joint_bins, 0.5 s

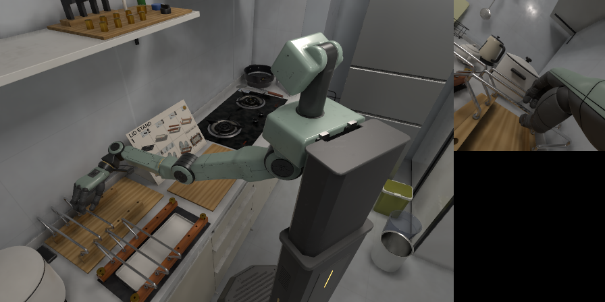R joints -37 58 35 70 -86 -85, 510 614 938, -28 47 -84, -43 72 55, 24, tips 20 35 149, 31 78 150, 8 78 150, -13 48 79. Torso joints 544. Base. Camera -354 456 1766, 68 -38 -63, -50 -87 -1

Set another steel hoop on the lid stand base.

127 129 123 128 130 125 44 128 132 128 128 126 128 128 126 128 128 128 128 128 128 128 128
